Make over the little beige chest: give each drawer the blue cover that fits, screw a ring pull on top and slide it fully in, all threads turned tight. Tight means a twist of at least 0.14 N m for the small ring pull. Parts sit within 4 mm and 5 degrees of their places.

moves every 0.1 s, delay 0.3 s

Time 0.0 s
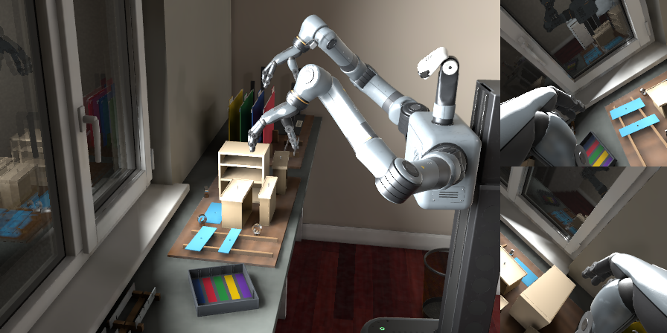C522 R528637775500600500400500506096t517487622i529606624m506607625r482607621e609642820 L516651654501600500600499495096t517513622i529394623m506393625r482393621e592654597

hold
R500498500 L500498500
R500495500e500495500 L500494500e500495500
R500490500e501489501 L500489500e500489500
R501484500e501483501 L501485500e501484499
R501479500e500480500 L501480500e501480500
R501476500e498479499 L500476500e499478501
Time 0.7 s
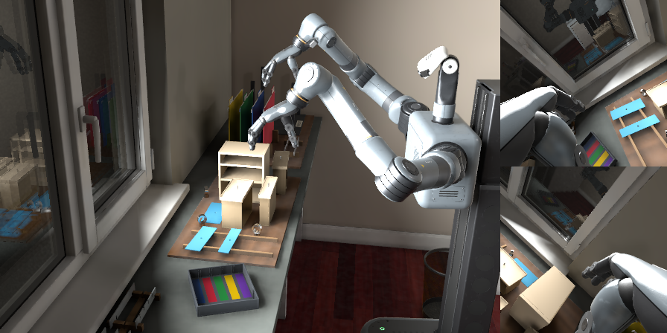C522 R528634775500600500400500505096t517487622i529606624m506607625r482607621e609640820 L516649654501600500600499495096t517513622i529394623m506393625r482393621e591651597

R500474500e498477498 L500473500e498477502
R500476500e499478499 L500476500e499478501
R500479500e500479500 L500479500e500479500
R500480500e500480500 L500480500e500480500
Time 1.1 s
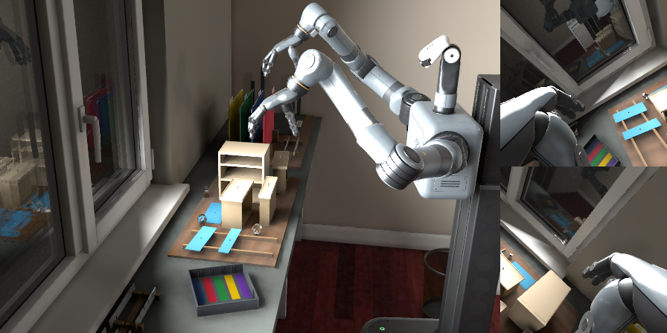C522 R528624775500600500400500505096t517487622i529606624m506607625r482607621e608631820 L516638654501600500600499495096t517513622i529394623m506393625r482393621e591642598

R500479500e500480500 L500479500e500480500
R500480500e500480500 L501481500e501481499
R500480500e500480500 L501480500e501480499
R500481500e500480500 L500480500e500480500
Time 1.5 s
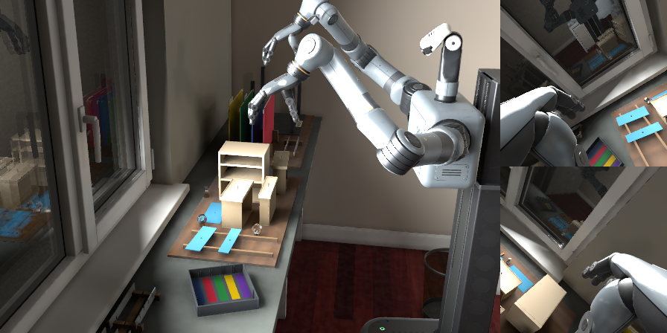C522 R528616775500600500400500505096t517487622i529606624m506607625r482607621e608624820 L516630654501600500600499495096t517513622i529394623m506393625r482393621e591635598

R500480500e500480500 L500480500e500480500
R500481500e501480501 L500481500e500480500
R501479500e500479500 L500479500e500480500
R501479500e500479500 L500479500e500479500
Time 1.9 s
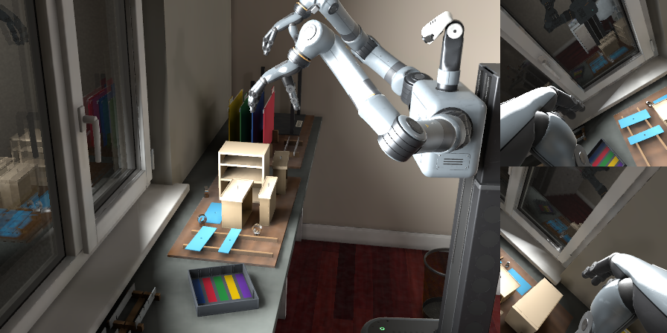C522 R528606775500600500400500506096t517487622i529606624m506607625r482607621e608613820 L516620654501600500600499495096t517513622i529394623m506393625r482393621e591624598

R500480500e500480500 L500480500e501480499
R500480500e500480500 L500480500e500480500
R500480500e500480500 L500480500e500480500
R500481500e500480500 L501481500e501481499
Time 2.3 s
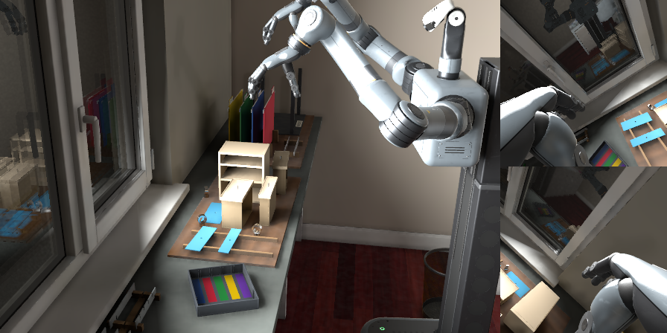C522 R528597775500600500400500505096t517487622i529606624m506607625r482607621e608604820 L516611654501600500600499495096t517513622i529394623m506393625r482393621e591615598

R500480500e500480500 L501481500e501481499
R501482500e501481501 L500482500e501481499
R501486500e503482502 L500485500e502482498
R500492500e502488502 L500492500e501489498
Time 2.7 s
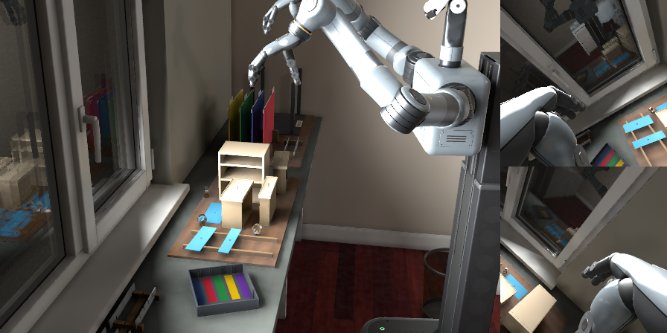C522 R528588775500600500400500505096t517487622i529606624m506607625r482607621e608595820 L516603654501600500600499495096t517513622i529394623m506393625r482393621e591606598

L500497500
hold
hold
hold
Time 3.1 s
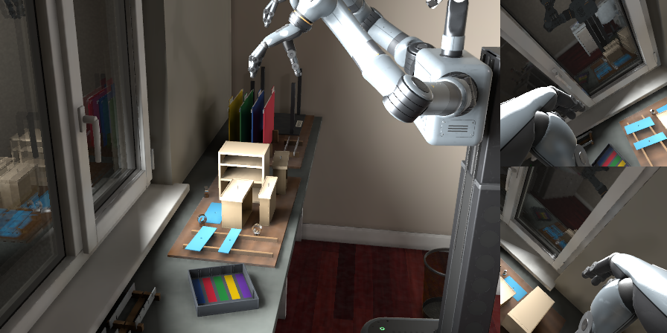C522 R529584775500600500400500506096t517487622i529606624m506607625r482607621e609590820 L516599654501600500600499495096t517513622i529394623m506393625r482393621e592601597

hold
B501500500
B508500497
B520500492
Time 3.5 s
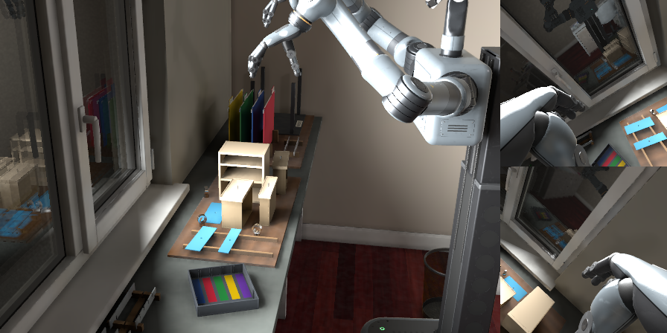C522 R528584775500600500400500505096t517487622i529606624m506607625r482607621e609590820 L516599654501600500600499495096t517513622i529394623m506393625r482393621e591601597

B532500487
B543499483
B552499479
R496501502 B557499478
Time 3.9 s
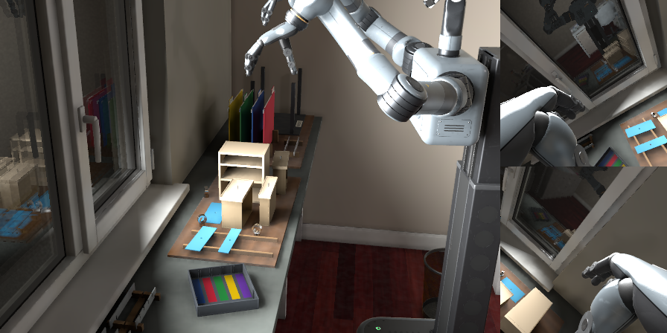C522 R524583777499600500400499507096t517487622i529606624m506607625r482607621e603590822 L509598656500600500600500494096t517513622i529394623m506393625r482393621e582601599

B558499479
B555499479
B550499481
B543499484
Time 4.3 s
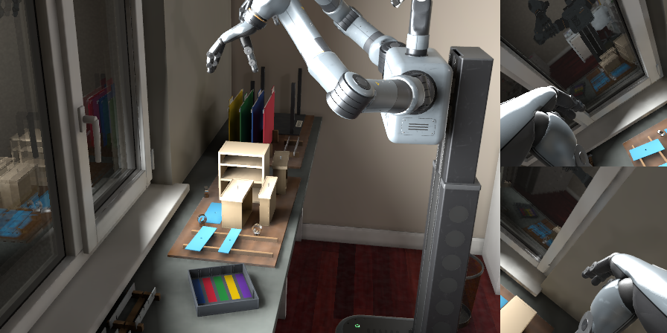C522 R502584789500600500401500514096t517487622i529606624m506607625r482607621e587590827 L480599669501600500599499487096t517513622i529394623m506393625r482393621e551601606

R503499499 B533499488
B521500493
hold
hold
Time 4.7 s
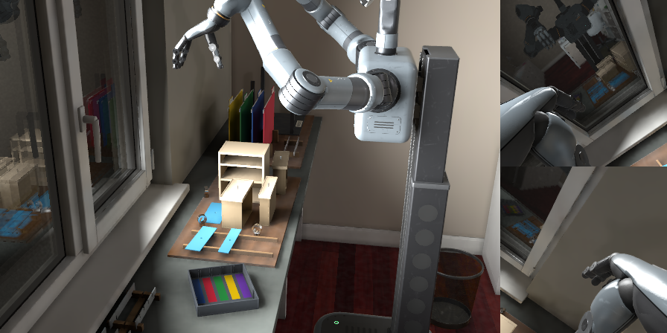C522 R487584799500600500402500519096t517487622i529606623m506607625r482607621e575590833 L459599680501600499598499482096t517513622i529394623m506393625r482393621e527601614

hold
hold
hold
hold
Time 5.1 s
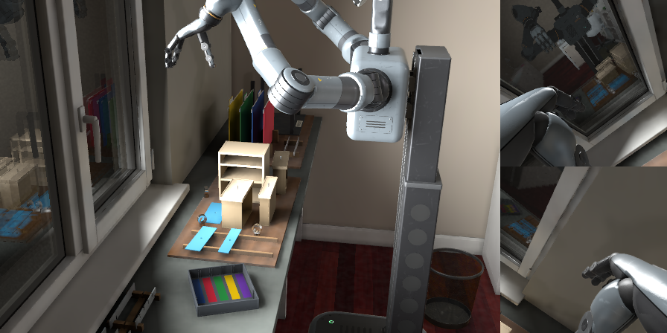C522 R487584799500600500402500519096t517487622i529606623m506607625r482607621e573590833 L458598680501600500598499482096t517513622i529394623m506393625r482393621e525601614

hold
hold
hold
hold
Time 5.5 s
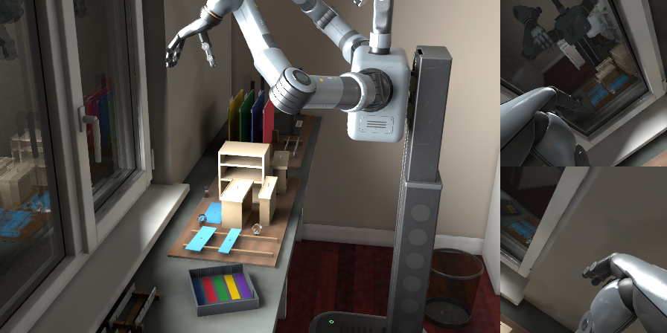C522 R486584799500600500402500519096t517487622i529606623m506607625r482607621e573590833 L457599681501600499598499482096t517513622i529394623m506393625r482393621e525601614

hold
Lr500502501
Lr502525501
Lr505554485
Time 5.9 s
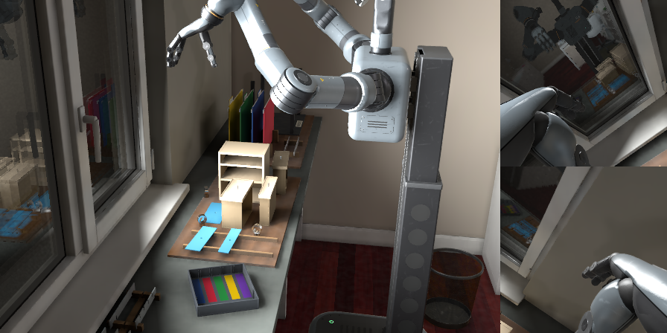C522 R487584799500600500402500519096t517487622i529606623m506607625r482607621e573590833 L458598681501600500598499482096t517513622i529394623m506393625r482393621e525601614

Lr504559459
Lr502539447
hold
Lr500502484
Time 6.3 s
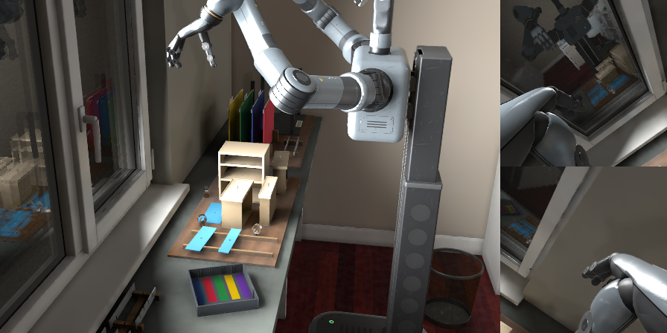C522 R487584799500600500402500519096t517487622i529606623m506607625r482607621e573590833 L458599681501600500598499482096t517513622i529394623m506393625r486435615e525601614

Lr500500495
L501503500t500497501i500503501m500503500
L503513499t500492502i499508501m500509500
L505525499t500488502i499511501m500512500
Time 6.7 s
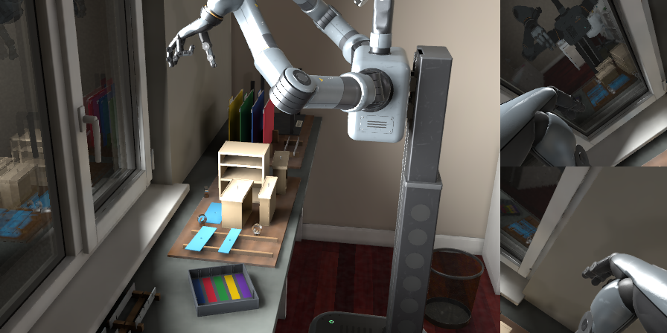C522 R487584799500600500402500519096t517487622i529606623m506607625r482607621e573590833 L458599681501600500598499482096t517513622i529394623m506393625r487460568e525601614

L508538498t500490501i499512500m500512500
L510547497500501500500t500489500i499511500m500512500
L511552497t500491500i499511500m500512500
L511554498t500490500i499512500m500512500
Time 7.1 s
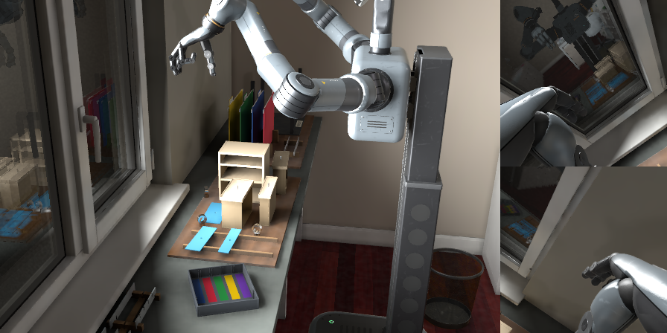C522 R487584799500600500402500519096t517487622i529606623m506607625r482607621e573590833 L459606681500600499598500482083t517503624i528404625m506403625r487460567e527603612

L511553498501501500500t500489500i499511500m500512500
L511554498t500491500i499510500m500511500e521505486
L511553498t500491500i500505500m500505500
L511553498500501500500t500502500i500501500m500501500
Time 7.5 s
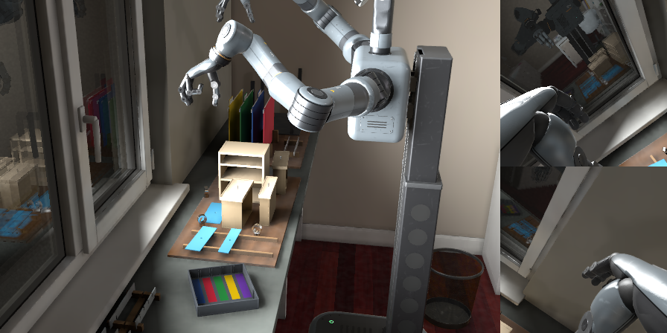C522 R487584799500600500402500519096t517487622i529606623m506607625r482607621e573590833 L464629679500600499598500481057t517492624i527419625m506418625r487460567e535609604

L511554498t500491499i499507499m500506499r500499499
L511554498500501500500t500498500i500502500m500502500r500499500
L511554498t500495500
L511553498501501500500r500500501
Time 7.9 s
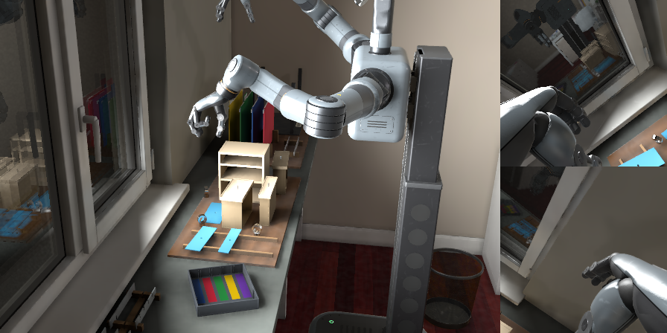C522 R487584799500600500402500519096t517487622i529606623m506607625r482607621e573590833 L469653678500600500598500479043t517485624i526425625m506425625r487460567e543613598

L511553498
L511553497500501500500
L511554498
L510553498e507525501
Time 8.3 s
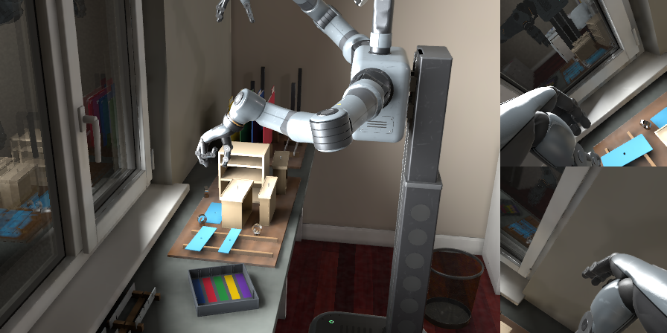C522 R487584799500600500402500519096t517487622i529606623m506607625r482607621e573590833 L474679677500600500597500478035t517479624i526428625m506428625r487459567e548623596

L511554498500501500500
L511553498
L510551498
L509547498501500501500
